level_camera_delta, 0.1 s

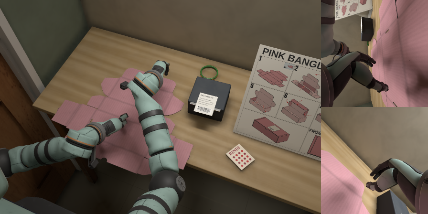R -37 877 707, 14 94 32, 37 -35 86, 18, tips 13 24 104, 18 55 105, 4 54 106. L -198 910 542, -21 78 59, -89 9 -45, 67, tips 13 1 105, 18 -79 106, 3 -79 106. Base. Camera 1743, -4 83 55, 100 5 0

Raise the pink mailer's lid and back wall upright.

R500500500500500500501t500500500i500500500m500500500 L516506480505510510501t500500500i500500500m500500500 B500500500
